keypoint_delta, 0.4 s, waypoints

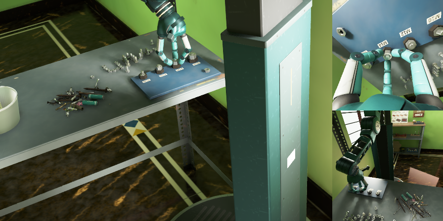R -70 830 1603, 0 100 0, -85 0 52, 24, tips 0 -21 152, 17 10 151, -18 10 152. Base. Camera 1566, -6 54 84, 99 12 0

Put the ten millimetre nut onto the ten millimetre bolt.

R500500499514500536489500464t500496501i504502501m497501500 B500500500
